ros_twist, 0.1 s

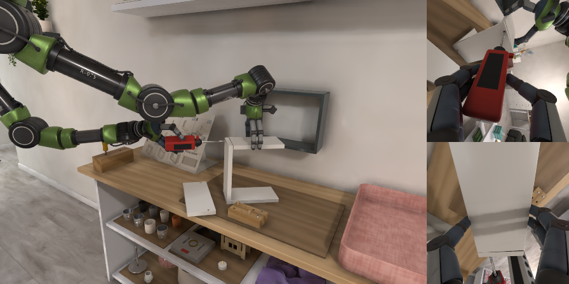R 661 -595 1022, 1 -2 -100, -74 -67 0, 93, tips 0 -54 145, 12 57 147, -12 56 147. L 499 -392 1021, 38 -87 -32, -26 -43 86, 35, tips 0 19 141, 12 -33 148, -12 -32 148. Base. Camera -199 -1005 1314, 79 53 -30, 56 -83 1

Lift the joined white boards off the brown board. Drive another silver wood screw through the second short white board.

right_twist: {linear: {x: 0.000, y: 0.000, z: 0.000}, angular: {x: 0.00, y: 0.00, z: 0.00}}
right_gripper: {position: 0.078}
right_thumb: {thumb_x: 0.000, thumb_y: 0.000, thumb_z: 0.000}
right_index: {index_x: 0.000, index_y: 0.000, index_z: 0.000}
right_middle: {middle_x: 0.000, middle_y: 0.000, middle_z: 0.000}
left_twist: {linear: {x: 0.000, y: 0.000, z: 0.000}, angular: {x: 0.00, y: 0.00, z: 0.00}}
left_gripper: {position: 0.020}
left_thumb: {thumb_x: 0.000, thumb_y: 0.000, thumb_z: 0.000}
left_index: {index_x: 0.000, index_y: 0.000, index_z: 0.000}
left_middle: {middle_x: 0.000, middle_y: 0.000, middle_z: 0.000}
cmd_vel: {linear: {x: 0.000, y: 0.000}, angular: {z: 0.00}}
